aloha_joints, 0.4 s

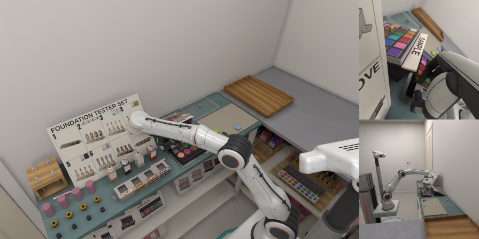R joints -24 34 67 -83 130 67, 636 103 18, -11 -10 -99, -4 -99 11, 9, tips 24 45 155, 25 86 157, 9 64 89, -14 61 79, -31 60 72. Torso joints 296. Base. Camera -45 585 930, 60 -46 -66, -61 -79 0
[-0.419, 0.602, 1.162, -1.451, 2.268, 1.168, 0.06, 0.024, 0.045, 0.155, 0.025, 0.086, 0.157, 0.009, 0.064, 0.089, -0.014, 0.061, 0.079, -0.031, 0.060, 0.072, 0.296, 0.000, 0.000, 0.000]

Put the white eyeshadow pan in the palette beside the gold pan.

[-0.420, 0.603, 1.162, -1.436, 2.251, 1.187, 0.00, 0.026, 0.053, 0.152, 0.026, 0.078, 0.154, 0.009, 0.064, 0.089, -0.014, 0.062, 0.079, -0.031, 0.060, 0.072, 0.296, 0.000, 0.000, 0.000]
